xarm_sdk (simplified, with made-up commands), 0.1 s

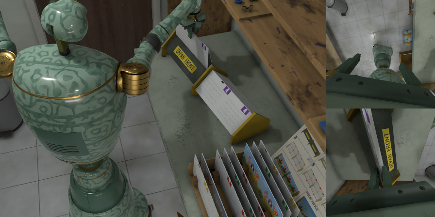R 586 -400 230, 10 0 -100, -59 80 -5, 11. L 371 122 394, 0 0 -100, 0 -100 0, 110. Base. Camera -908 -519 1357, 66 12 -74, 16 -99 -2
right.set_servo_cartesian([586.3, -400.0, 230.1, -176.8, 4.5, -143.2])
right.set_gripper_position(86)
left.set_servo_cartesian([370.5, 122.1, 393.9, -180.0, 0.0, 0.0])
left.set_gripper_position(850)
base.move(0.0, 0.0, 0.0)

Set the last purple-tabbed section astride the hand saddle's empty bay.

right.set_servo_cartesian([592.1, -408.4, 211.7, -177.6, 4.5, -143.3])
right.set_gripper_position(78)
left.set_servo_cartesian([370.3, 122.7, 394.0, -180.0, 0.0, 0.0])
base.move(0.1, 0.0, 0.0)
